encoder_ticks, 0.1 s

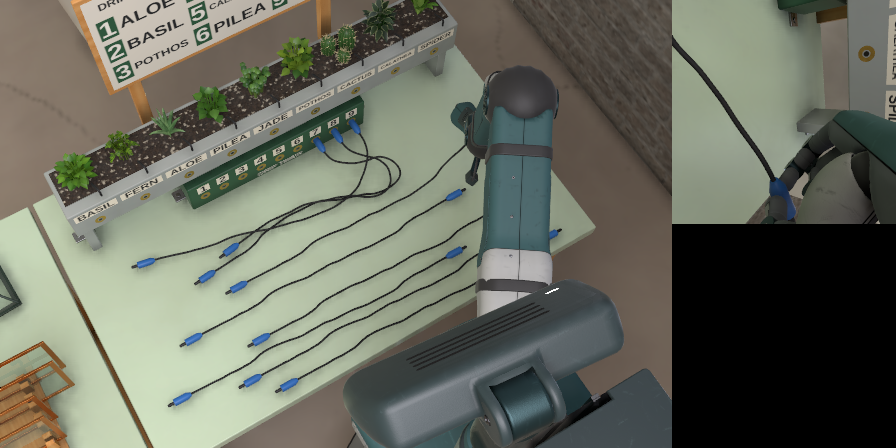R joints 34 66 98 -26 -61, 539 -355 88, -3 -62 -79, 97 18 -18, 2, tips 19 32 107, 18 56 109, 6 44 66. Torso joints 781. Base. Camera -135 363 1684, 36 -20 -91, -50 -87 -1
2440,2794,3166,1748,1358,2,19,32,107,18,56,109,6,44,66,781,0,0,2048

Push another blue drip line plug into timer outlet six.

2406,2722,3203,1840,1223,0,19,45,99,22,39,98,6,44,63,781,0,0,2048
